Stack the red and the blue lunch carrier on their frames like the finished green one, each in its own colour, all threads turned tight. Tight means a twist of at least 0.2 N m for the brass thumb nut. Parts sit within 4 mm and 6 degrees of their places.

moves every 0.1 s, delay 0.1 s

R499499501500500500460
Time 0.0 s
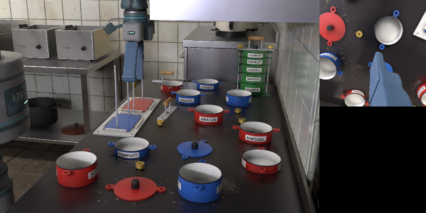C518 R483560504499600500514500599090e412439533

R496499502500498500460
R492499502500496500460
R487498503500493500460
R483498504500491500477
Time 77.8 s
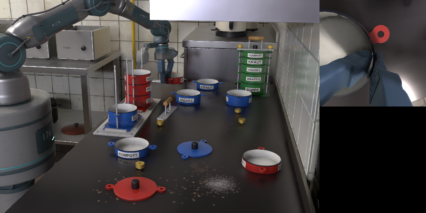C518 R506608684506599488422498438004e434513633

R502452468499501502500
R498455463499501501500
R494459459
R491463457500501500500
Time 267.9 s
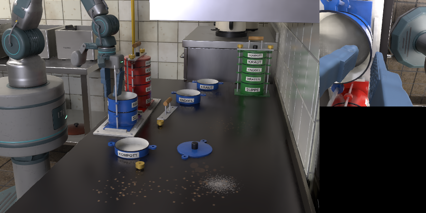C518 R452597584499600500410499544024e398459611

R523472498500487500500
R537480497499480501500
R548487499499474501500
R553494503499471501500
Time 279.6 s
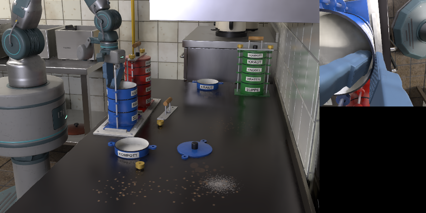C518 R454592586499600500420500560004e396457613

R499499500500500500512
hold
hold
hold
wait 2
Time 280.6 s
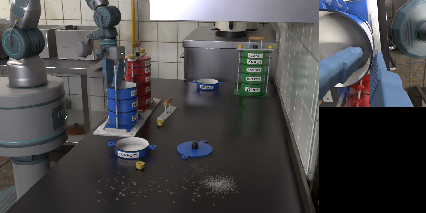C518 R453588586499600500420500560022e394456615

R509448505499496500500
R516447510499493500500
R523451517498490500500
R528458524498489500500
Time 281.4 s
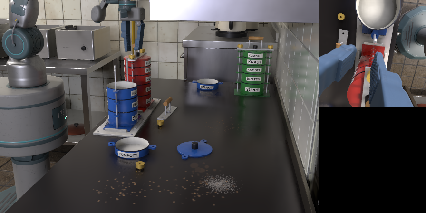C518 R473557602500600494408502539027e387453623

R538507545499487499500
R536510546499487499500
R534513548499487499500
R532514549498487498500
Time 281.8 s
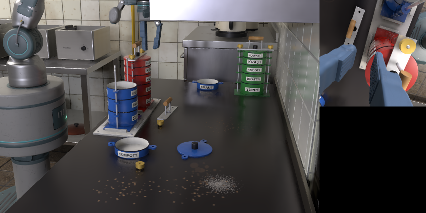C518 R489560619501600492402503521027e399457627

R530516549499487498500
R528518549499487499500
R527520548499487499500
R526522549499487498500
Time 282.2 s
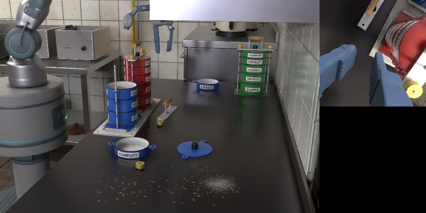C518 R501567639504599489400504503027e411463635

R526523548499487497500
R525525547500486497500
R525528545500486497500
R525531543501486497500
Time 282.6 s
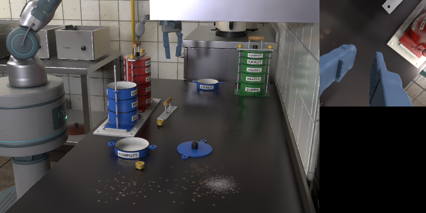C518 R512577659508599489402507484027e422471644

R525534541502485497500
R526535539503485497500
R529534538504485497500
R533533536504485498500
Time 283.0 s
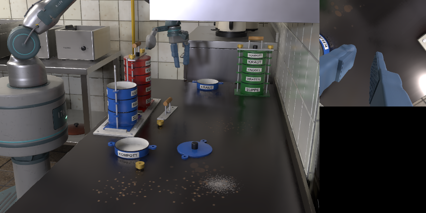C518 R522589674513599492406509466027e433482653

R536530534505485500500
R538526531505485501500
R536518526505487502500
R532511521504489502500
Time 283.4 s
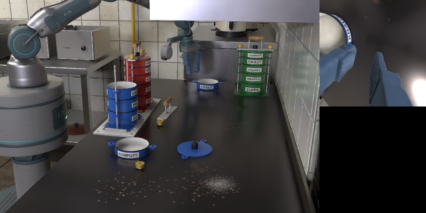C518 R539603689512599501417511446027e445501659

R525505514503491501500
R517502509503493501500
R508505504
R503511501
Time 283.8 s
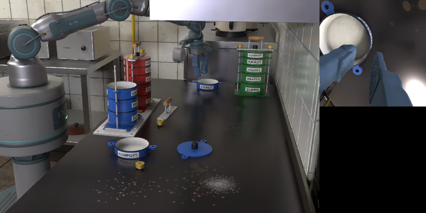C518 R548605695509599506423511437027e454520661

R500510499
hold
hold
hold
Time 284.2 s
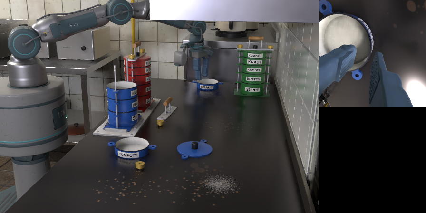C518 R549609695509599507423511437027e455524661

hold
hold
R498498499
R498498498
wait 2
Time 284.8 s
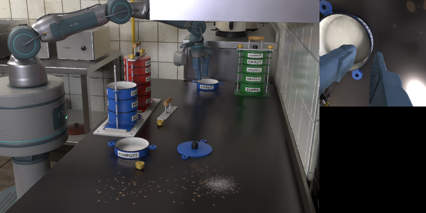C518 R549609695509599507423511437027e455523661

hold
R498505499
R497512499
R497517499
R498516500
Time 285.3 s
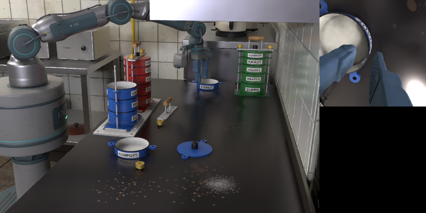C518 R548613695509599507423511437027e455524661

R500514500
R500512501
R501510501
R501508502
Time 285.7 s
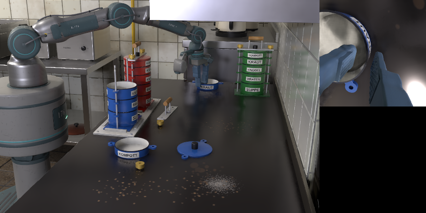C518 R549619695509599507423511437027e456528661

R502507502
R502504502
hold
hold
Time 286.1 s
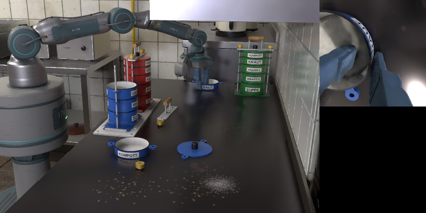C518 R550622696509599507423511437027e457534662

R498498499
R498499499500500500473
hold
R499498499
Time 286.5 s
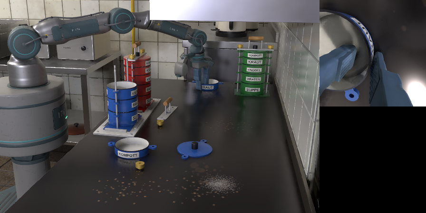C518 R550622696509599507423511437027e457534662

hold
hold
hold
hold
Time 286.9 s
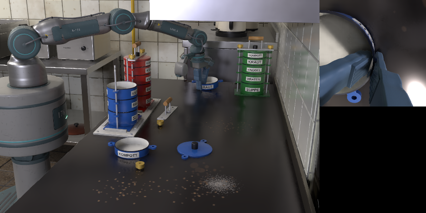C518 R550622696509599506423511437003e457534662

hold
R498489499
R498481499
R495474497500502499500
R489474493500505499500
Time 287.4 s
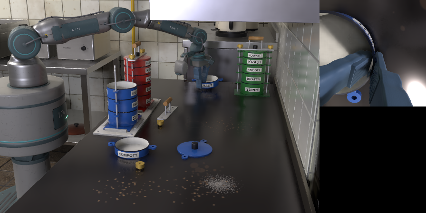C518 R550619696509599506423511437003e456532662

R482473488500508499500
R476472483499511498500
R470472478498515498500
R466471476497517498500
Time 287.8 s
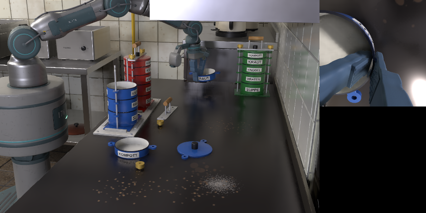C518 R544609692511599505417512446003e451513660

R465472474497518499500
R466472473497518499500
R468471471497518500500
R470469469497518501500
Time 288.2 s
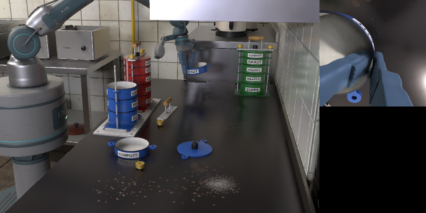C518 R530598682515599498406513468003e440492656

R473469466498519502500
R475470462499519503500
R478471457500519503500
R480473454501518503500
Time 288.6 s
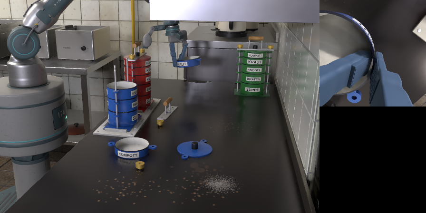C518 R519587669512599492401511493003e430479650

R480474453501518503500
R480475452502518503500
R479475453502518502500
R479475452502518502500
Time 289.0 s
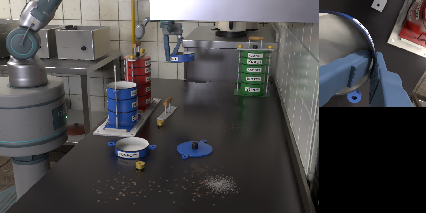C518 R510576650506599492402507519003e422471640

R477475454502518502500
R476476454502518502500
R474478455502518501500
R472480455502519501500
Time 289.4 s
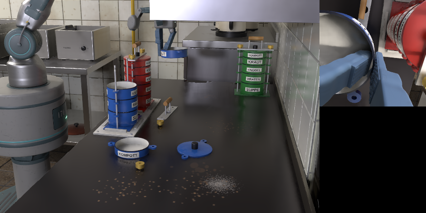C518 R501567632501600494410504544003e413464632

R469483455502518501500
R468485457502518501500
R470488461502516501500
R474490467501514501500
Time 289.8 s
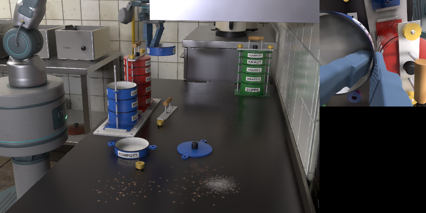C518 R488561614499600498425500566003e402458625

R480493475501511500500
R486494483500507500500
R493496492500503500500
hold
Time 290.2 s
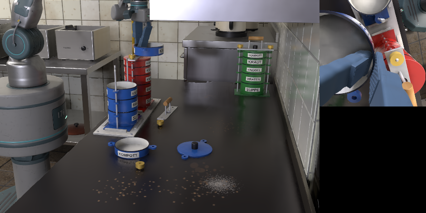C518 R480558603499600501436498577003e395456622

R499499500
hold
R499498500
hold
R500498501
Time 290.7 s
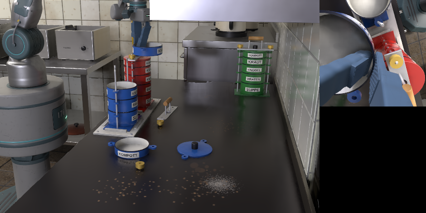C518 R479558602498600501437498578003e395456622

R500499502
hold
hold
hold
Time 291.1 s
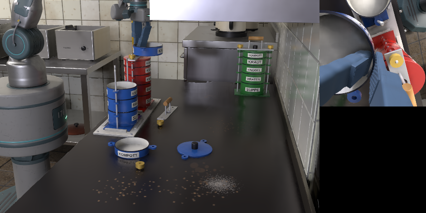C518 R479558602498600501437498578003e395456622

R492498496
R483498490
R473498483499501499500
R467498479
R463498477
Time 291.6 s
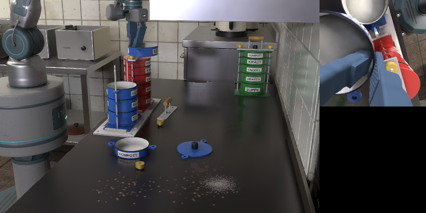C518 R474558599499600501437499578003e390455621

R463500477
R469506480
R477512486
R487517493
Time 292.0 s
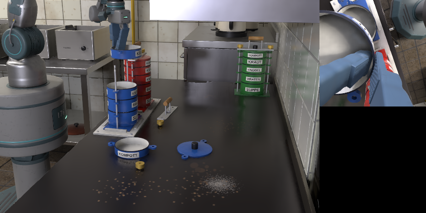C518 R459559590500600501437499578003e381452622

R494519497
R499515500
R499511501
R499507501
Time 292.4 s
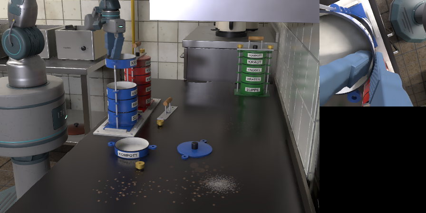C518 R456566588499600500437499578003e383453620

R499506501
R499504501
hold
hold
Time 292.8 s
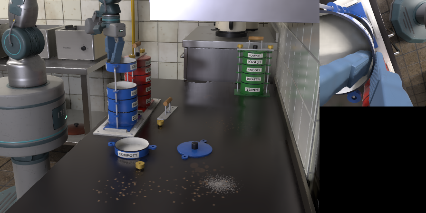C518 R456570588499600500437499578003e384453620

hold
R499508501
R499518501
R500525501
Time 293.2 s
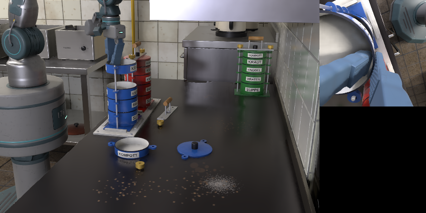C518 R456572588499600500437499578003e385453619

R500524501
R499520501
R499513501
R499508501
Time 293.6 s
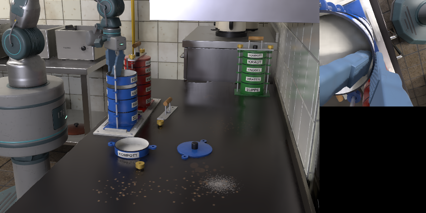C518 R456581588499600500437499578003e390455617

R499506501
hold
hold
R499500501500500500512
hold
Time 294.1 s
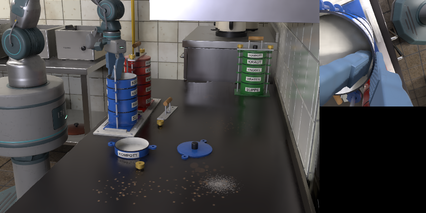C518 R456584588499600500437499578003e392456616

hold
hold
hold
hold
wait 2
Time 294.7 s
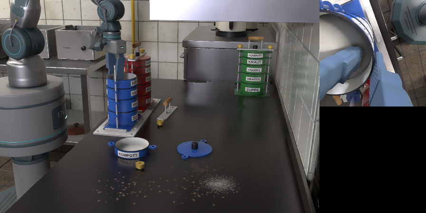C518 R456584588499600500437499578018e392456616

R498491502
R497483503500500500509
R498473502
R501469499500501500500
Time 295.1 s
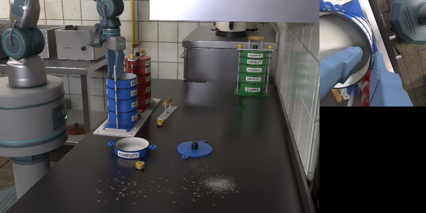C518 R455580589499600500437499578018e390455617

R507470491500505500500
R514477483500510500500
R523486471500517500500
R528493462500522500500
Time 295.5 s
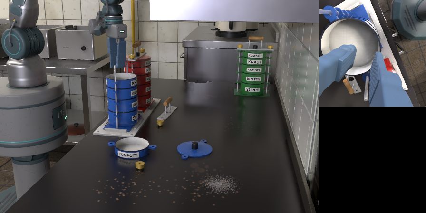C518 R460569584499600500445499584027e387454618

R529499456499525500500
R528504454499526500500
R525512454499528500500
R522520455499528500500
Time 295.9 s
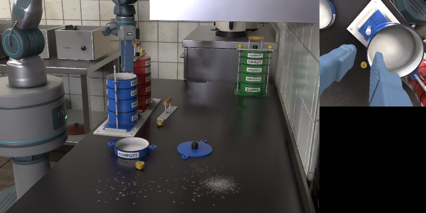C518 R471570566498600501479499598027e398459609

R519527458499528499500
R517533462499528499500
R516537464499527499500
R515539466499526499500
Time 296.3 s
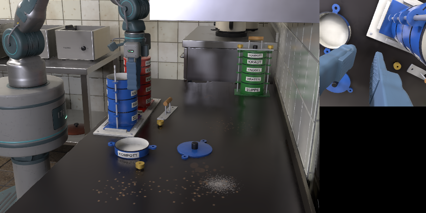C518 R479582548498600501519499598027e411469596

R514541468498525499500
R512542470498524499500
R510541477499519499500
R507538484499513499500
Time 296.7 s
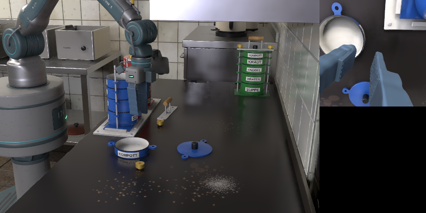C518 R485599535498600501552500586027e421482585

R503529493499506499500
R501520498499502499500
R500509501
hold
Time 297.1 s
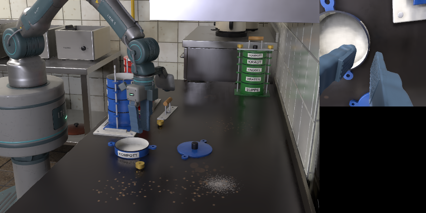C518 R486610532499600500559500581027e426490580

R499499501
hold
R499500501
R499505501
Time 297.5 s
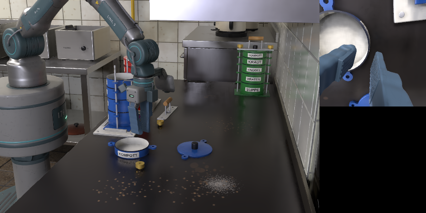C518 R486611532499600500559500581027e426490579

R499512501
R499517501
R499517500
R498513499
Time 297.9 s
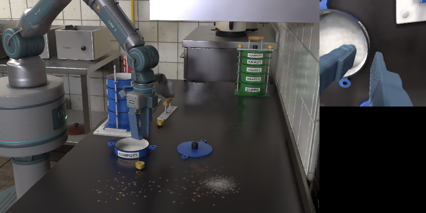C518 R486617532499600500559500581027e427493578

R496511497
R496509497
R497506497
R498502499
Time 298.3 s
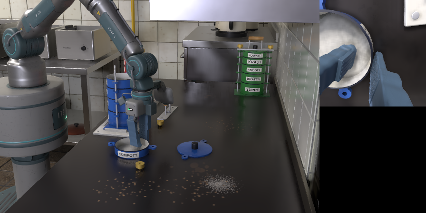C518 R485622530499600500559500581027e428496576

hold
R499499501
R499499501500500500473
hold
hold
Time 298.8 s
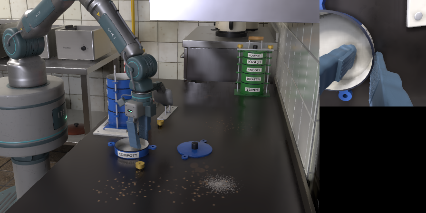C518 R485622530499600500559500581027e429496576

hold
hold
hold
hold
hold
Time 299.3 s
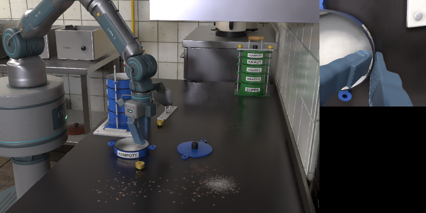C518 R485622530499600500559500581004e428496576

R500490501
R500480501
R500467502500496500500
R499459503500491501500
R496452508501485501500
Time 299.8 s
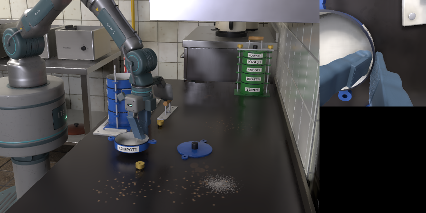C518 R485616530499600501557500582004e427493577

R491448513501479501500
R486448517501475501500
R482450520500472501500
R480452522500471501500
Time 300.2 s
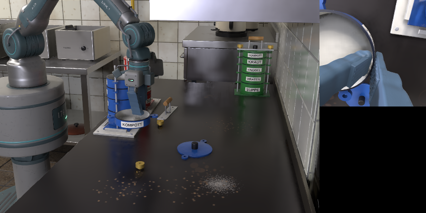C518 R482596535499600501532499595004e419481584

R479452523500471500500
R479452523500471500500
R478453523500471500500
R477454524500470501500
